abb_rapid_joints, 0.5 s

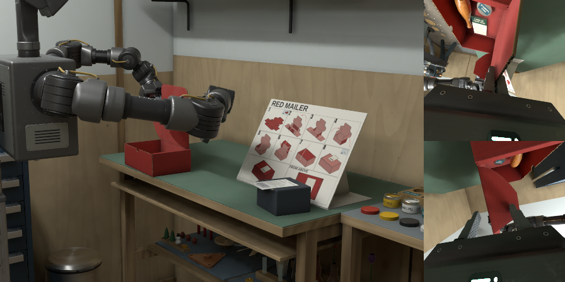R joints 78 20 -76 78 -38 27 62, 599 71 177, -6 94 -34, -100 -6 0, 64. L joints 105 50 -108 83 -42 48 58, 602 253 197, 4 -79 -62, 100 5 0, 3. Torso joints 712. Base. Camera -406 -1869 530, 49 85 -19, 87 -50 0
T_ROB_R: MoveAbsJ [77.5,19.9,-75.7,78.3,-38.4,26.8,62.3], vmax, fine, tool0;
T_ROB_R: g_MoveTo 63.9;
T_ROB_L: MoveAbsJ [105.0,49.8,-107.9,83.0,-42.2,48.1,57.6], vmax, fine, tool0;
T_ROB_L: g_MoveTo 2.6;
Set_torso [712.1];
Set_base [0.0,0.0,0.0];

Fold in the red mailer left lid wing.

T_ROB_R: MoveAbsJ [78.1,15.0,-76.2,72.9,-38.1,26.9,62.0], vmax, fine, tool0;
T_ROB_R: g_MoveTo 21.9;
T_ROB_L: MoveAbsJ [104.8,49.9,-107.7,83.3,-42.0,47.7,57.9], vmax, fine, tool0;
T_ROB_L: g_MoveTo 0.1;
